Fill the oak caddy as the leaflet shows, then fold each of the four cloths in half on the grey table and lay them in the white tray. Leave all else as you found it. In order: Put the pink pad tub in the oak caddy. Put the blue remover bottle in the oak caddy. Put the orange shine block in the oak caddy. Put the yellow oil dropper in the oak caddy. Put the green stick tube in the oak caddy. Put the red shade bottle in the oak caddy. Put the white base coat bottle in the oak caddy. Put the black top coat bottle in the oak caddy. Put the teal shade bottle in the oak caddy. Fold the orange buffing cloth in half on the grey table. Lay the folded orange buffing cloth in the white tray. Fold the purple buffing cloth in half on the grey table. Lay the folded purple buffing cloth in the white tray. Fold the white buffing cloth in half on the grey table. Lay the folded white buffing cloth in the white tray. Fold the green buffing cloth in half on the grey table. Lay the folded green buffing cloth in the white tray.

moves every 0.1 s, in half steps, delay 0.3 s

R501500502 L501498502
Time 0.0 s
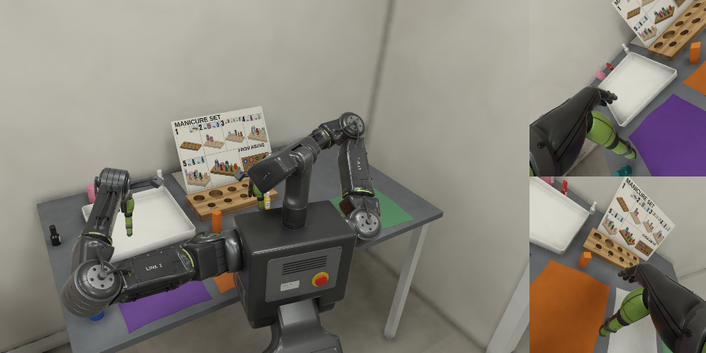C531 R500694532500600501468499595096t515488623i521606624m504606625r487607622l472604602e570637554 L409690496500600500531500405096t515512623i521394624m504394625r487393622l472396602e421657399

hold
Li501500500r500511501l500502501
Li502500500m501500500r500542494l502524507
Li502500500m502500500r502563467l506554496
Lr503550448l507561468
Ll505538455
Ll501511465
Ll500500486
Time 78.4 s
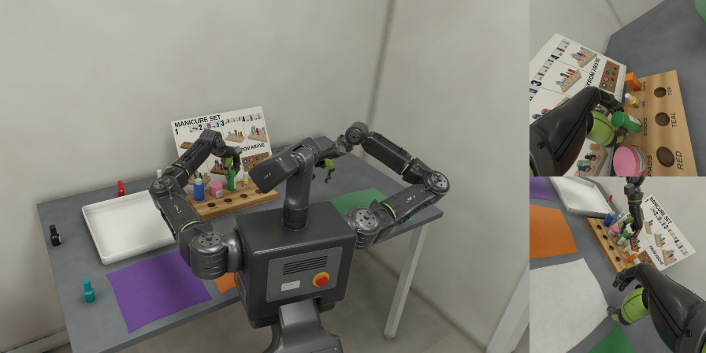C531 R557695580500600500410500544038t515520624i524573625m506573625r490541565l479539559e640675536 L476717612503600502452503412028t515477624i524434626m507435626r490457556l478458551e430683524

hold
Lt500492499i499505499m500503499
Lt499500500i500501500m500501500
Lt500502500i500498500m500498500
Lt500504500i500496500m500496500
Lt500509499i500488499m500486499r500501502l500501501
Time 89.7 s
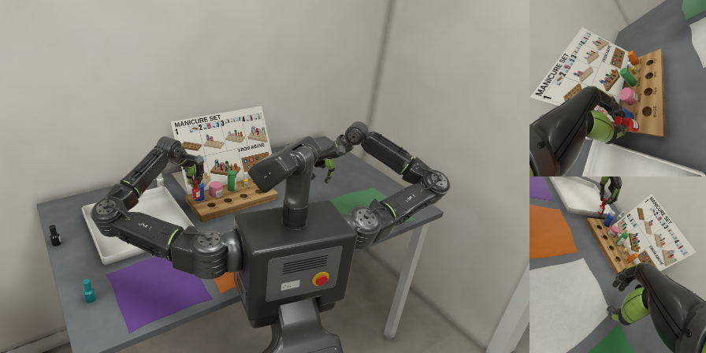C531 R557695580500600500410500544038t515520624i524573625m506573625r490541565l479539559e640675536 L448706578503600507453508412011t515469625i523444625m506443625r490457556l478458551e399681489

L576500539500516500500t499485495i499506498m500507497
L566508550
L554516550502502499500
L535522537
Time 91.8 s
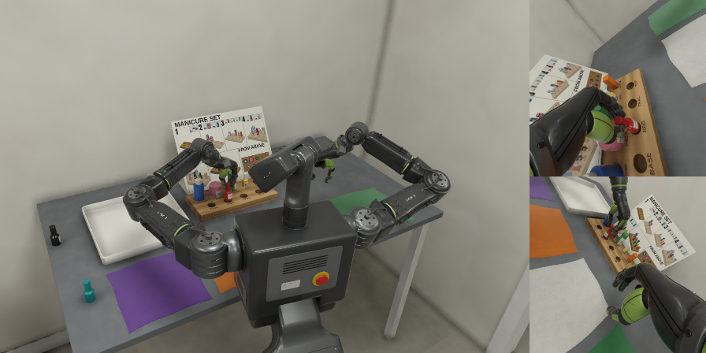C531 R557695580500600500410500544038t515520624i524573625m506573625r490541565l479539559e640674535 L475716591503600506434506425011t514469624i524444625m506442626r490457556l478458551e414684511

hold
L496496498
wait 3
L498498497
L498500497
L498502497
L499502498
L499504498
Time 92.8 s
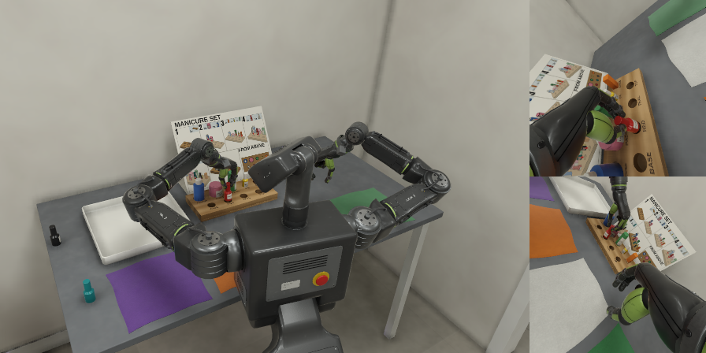C531 R557695580500600500410500544038t515520624i524573625m506573625r490541565l479539559e640674535 L474716591503600506434506425011t514469624i524444625m506442626r490457556l478458551e414684511

L499504498
L498506497
L498506497t502486496m499509496
hold
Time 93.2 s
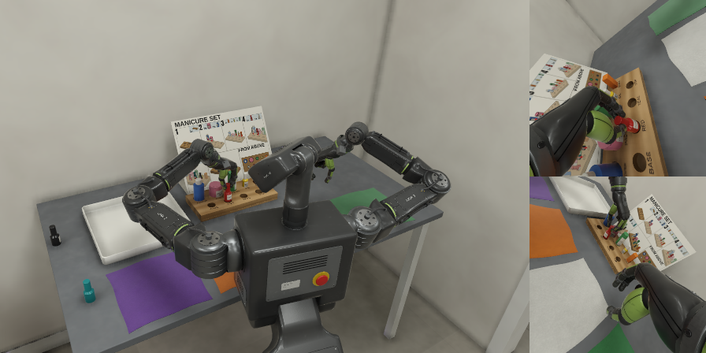C531 R557695580500600500410500544038t515520624i524573625m506573625r490541565l479539559e640674535 L474717591503600506434506425011t514469624i524444625m506442626r490457556l478458551e414685510

hold
L499498498
hold
hold
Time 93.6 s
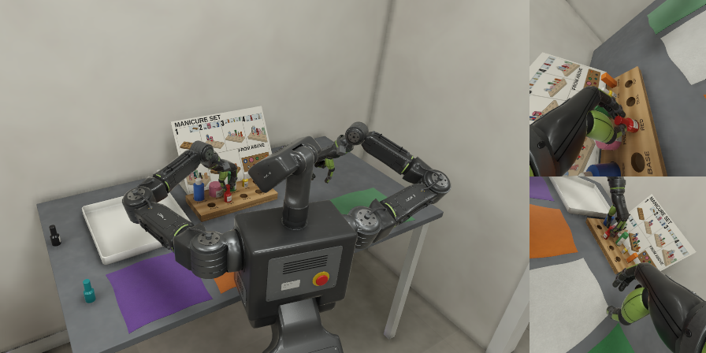C531 R557695580500600500410500544038t515520624i524573625m506573625r490541565l479539559e640674535 L474718591503600506434506425011t515469624i524444625m506442626r490457556l478458551e414686510

L499502498
L499506498
L499510498
L501510497
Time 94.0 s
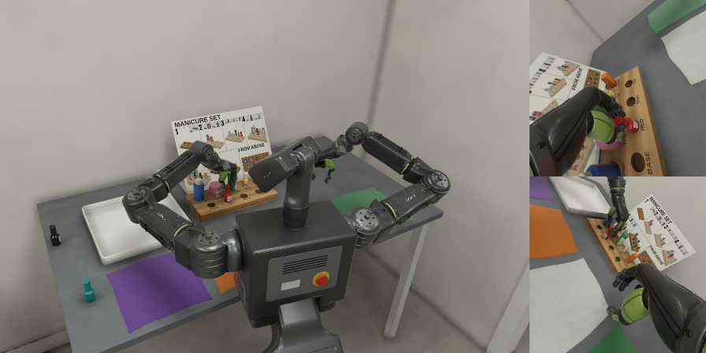C531 R557695580500600500410500544038t515520624i524573625m506573625r490541565l479539559e640674535 L474719591503600506434506425011t515469624i524444625m506442626r490457556l478458551e414686510

L501508497
L498504497
L498502497
L499502498
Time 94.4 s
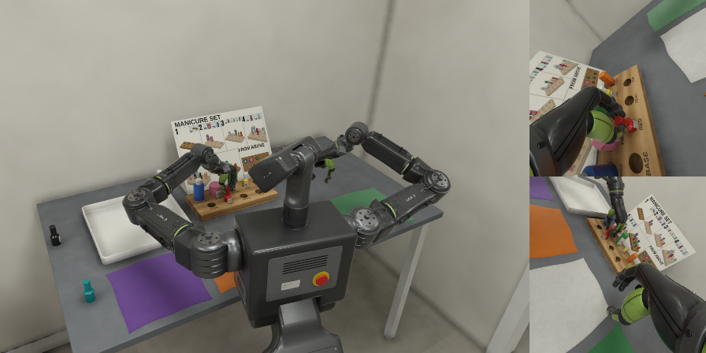C531 R557695580500600500410500544038t515520624i524573625m506573625r490541565l479539559e640674535 L474721591503600506434506425011t515469624i524444625m506442625r490457556l478458551e414687510

hold
Lt500486496
hold
hold
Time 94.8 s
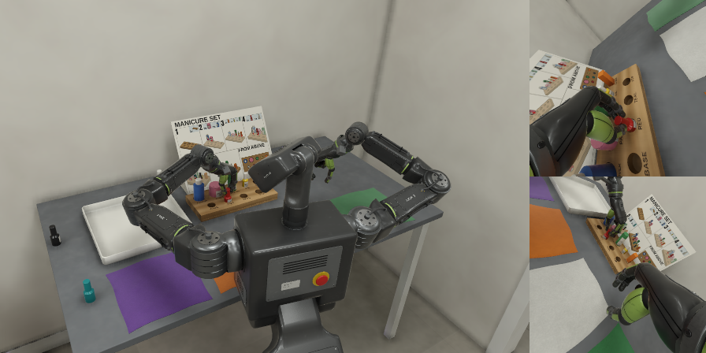C531 R557695580500600500410500544038t515520624i524573625m506573625r490541565l479539559e640674535 L474722591503600506434506425011t515469624i524444625m506442625r490457556l478458551e414688510

L498498497t500493498i499503499m500504498
Lt501500500i500499500m500501500
Lt500502500i500498500m500498500
Lt500504500i500496500m500496500
Lt500509500i501488500m500488500r500501502l500501501
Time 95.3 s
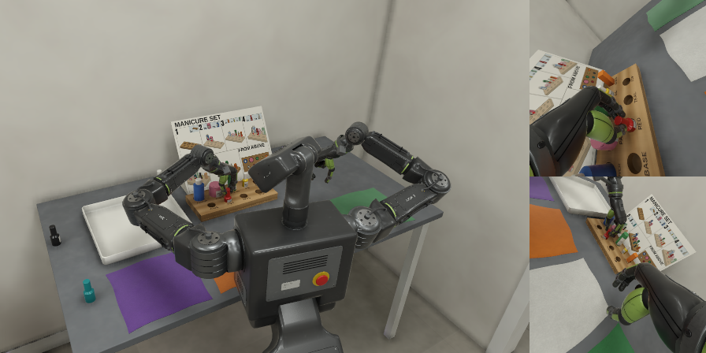C531 R557695580500600500410500544038t515520624i524573625m506573625r490541565l479539559e640674535 L474722591503600506434506425012t515469624i523444625m506442626r490457556l478458551e414688510

Lt500507500i500488500m500489500r500502506l501503503
Lt500502500i500492500m500493500r500501504l500501504
Li500498500m500499500r500501503l500501503
Lr500501505l500499504
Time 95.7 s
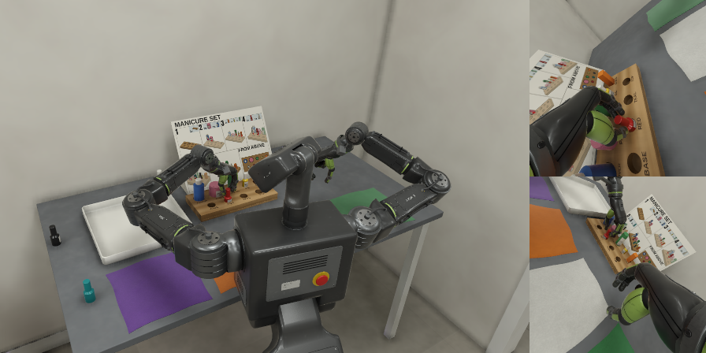C531 R557695580500600500410500544038t515520624i524573625m506573625r490541565l479539559e640674535 L474722591503600506434506425022t515474625i524438625m506437626r490458556l478458551e414688510

Ll501501504
Lr500500504l501501504
hold
hold
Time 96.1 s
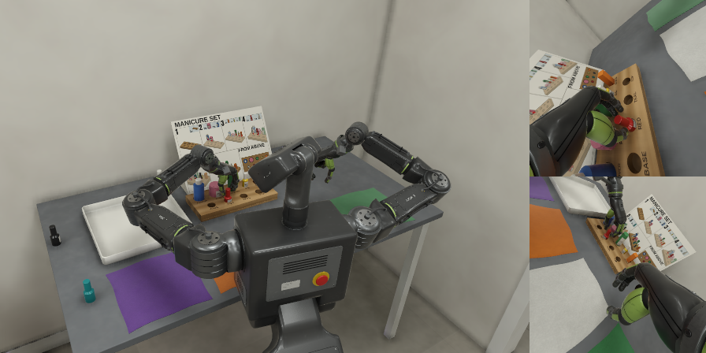C531 R557695580500600500410500544038t515520624i524573625m506573625r490541565l479539559e640674535 L474722591503600506434506425031t515476625i524431625m506430626r490460562l478460555e414688510

L499474498t500505500i500495500m501495500
L499450498
L498424497t500504500
L493416495500496500500
L467428491500486500500e490458487
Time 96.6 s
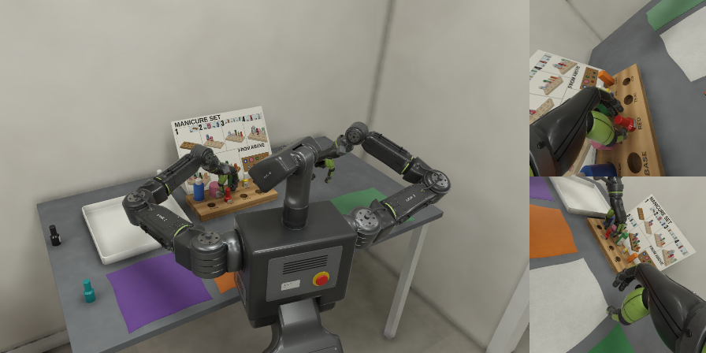C531 R557695580500600500410500544038t515520624i524573625m506573625r490541565l479539559e640674535 L474721591503600505434506425032t515477625i524430625m506430626r490460566l479461559e414687510

L440454484502474499500
L422476481501468497500
L419490480501466497500
L419498480502466499500
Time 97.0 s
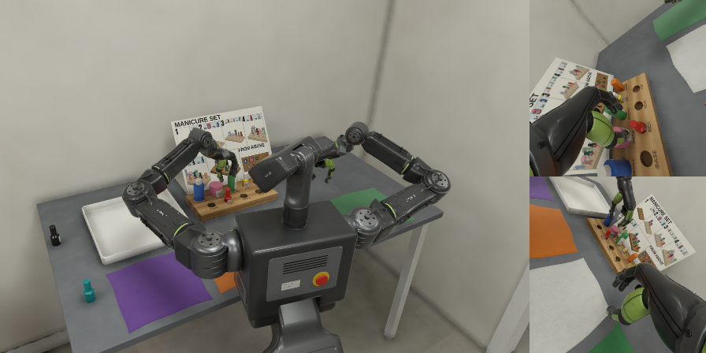C531 R557695580500600500410500544038t515520624i524573625m506573625r490541565l479539559e640675535 L471705591503600506437506422040t515481625i524426625m507426626r490460566l479461559e414679510

L420498482503466498500
L420496482503466498500e471498454
L420496482502466499500e475496457
Re499502503 L424498488502466499500e483494466
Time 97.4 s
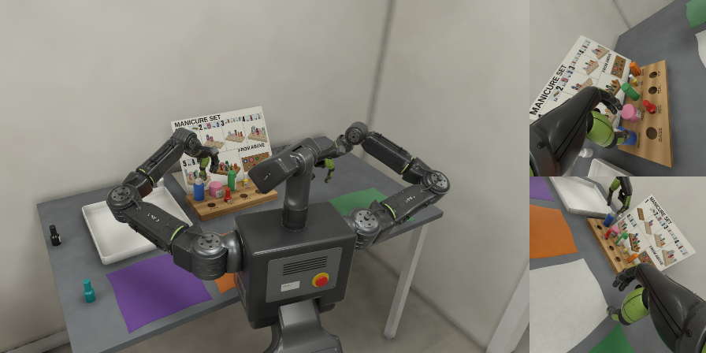C531 R557695580500600500410500544038t515520624i524573625m506573625r490541565l479539559e640675536 L457702587503600507456508411040t515481625i524426625m507426626r490460566l479461559e406678500

L429500502502466499500
L435500524503464501500
L440502539503464501500
L444504546504466502500
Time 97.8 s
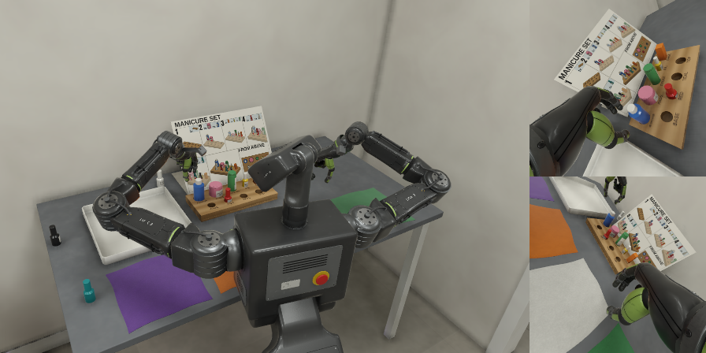C531 R557695580500600500410500544038t515520624i524573625m506573625r490541565l479539559e640674535 L437702584502600510484510402040t515481625i524426625m507426626r490460566l479461559e400678490

L446502550504466502500
L446502550504466502500
L446502550504466502500
L443504554504466502500
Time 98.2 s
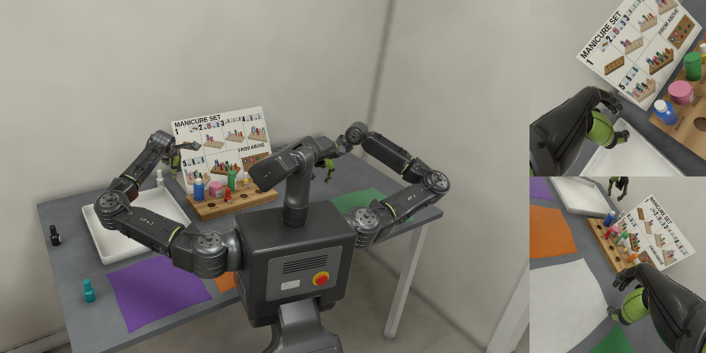C531 R557695580500600500410500544038t515520624i524573625m506573625r490541565l479539559e640675536 L424703592499599512510512401040t515481625i524426625m507426626r490460566l479461559e401677492

L444508560504468500500e537492548
L455514570503478501500
L464518578503490501500
L477528571501496502500
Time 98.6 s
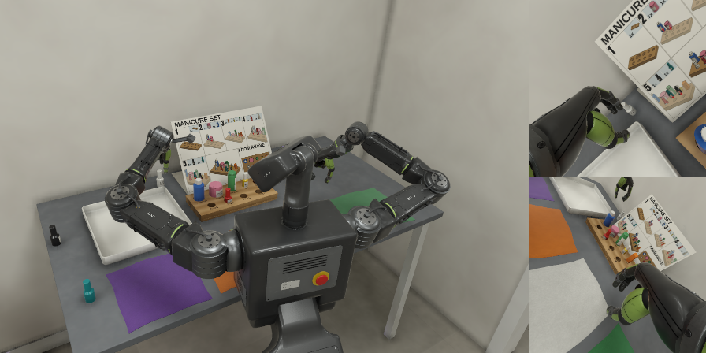C531 R557695580500600500410500544038t515520624i524573625m506573625r490541565l479539559e640675536 L411704604495599513534514407040t515481625i524426625m507426626r490460566l479461559e407677501

L483536558
L491536533
L497532511
L498518501
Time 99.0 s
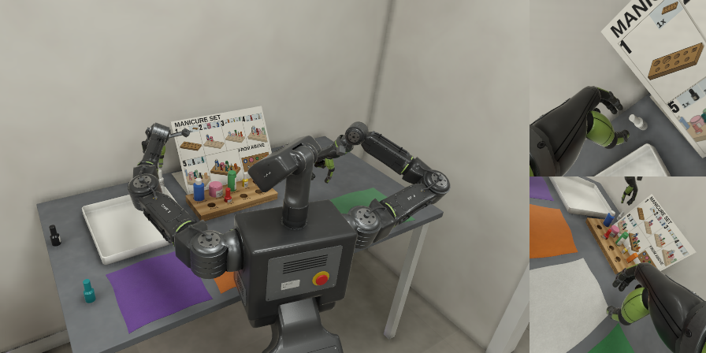C531 R557695580500600500410500544038t515520624i524573625m506573625r490541565l479539559e640675536 L403709619494599513544514411040t515481625i524426625m507426626r490460566l479461559e420677516

hold
hold
hold
hold
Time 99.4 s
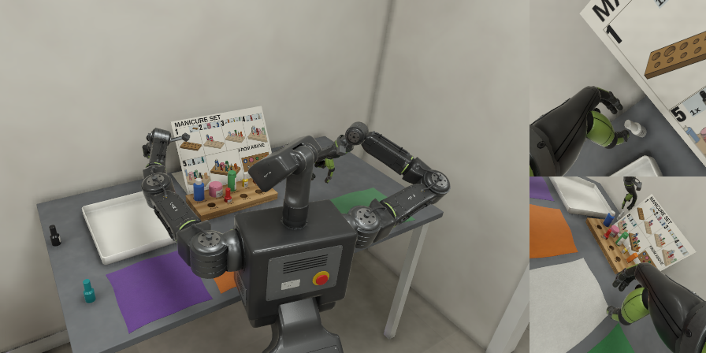C531 R557695580500600500410500544038t515520624i524573625m506573625r490541565l479539559e640675536 L402716624493599513544515412040t515481625i524426625m507426626r490460566l479461559e426679520

hold
L501498497
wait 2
L501510497503500501500
L501520497
L499526498
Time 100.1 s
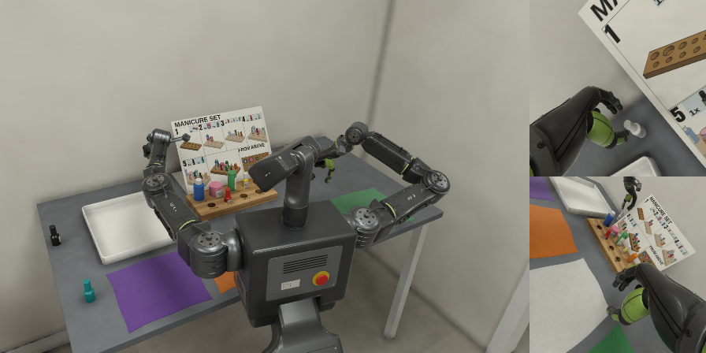C531 R557695580500600500410500544038t515520624i524573625m506573625r490541565l479539559e640675536 L402716624493599513544515411040t515481625i524426625m507426626r490460566l479461559e426679521

L499524498
L501526497
L500522496
L499512498
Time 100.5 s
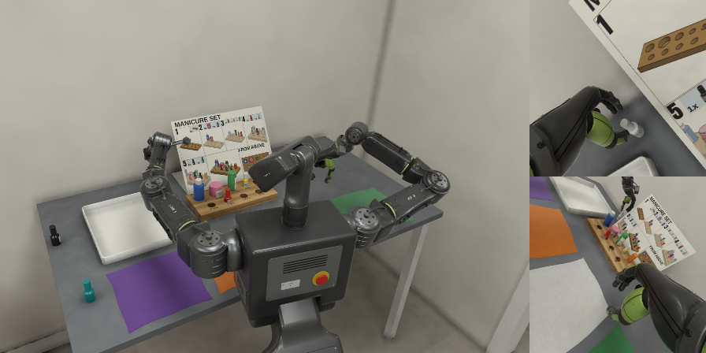C531 R557695580500600500410500544038t515520624i524573625m506573625r490541565l479539559e640675536 L402720624493599514544516412040t515481625i524426625m507426626r490460566l479461559e425682520

L499502498
L501498497
hold
Lt500493500i500505500m500506500
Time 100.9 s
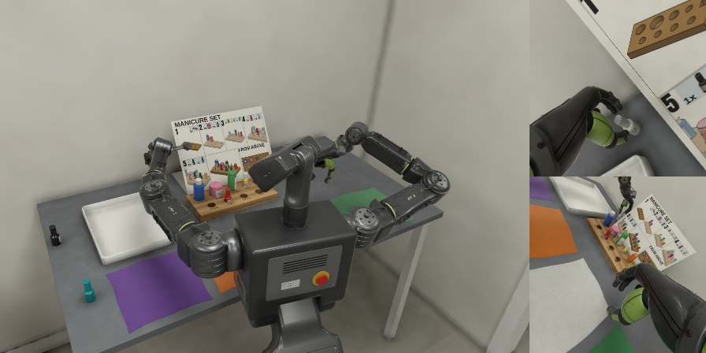C531 R557695580500600500410500544038t515520624i524573625m506573625r490541565l479539559e640675536 L402725624493599514544516412040t515481625i524426625m507426626r490460566l479461559e424684520

hold
Lt500494500i500505500m500506500
Lt500495500i500505500m500506500
Lt500495500i500505500m500506500
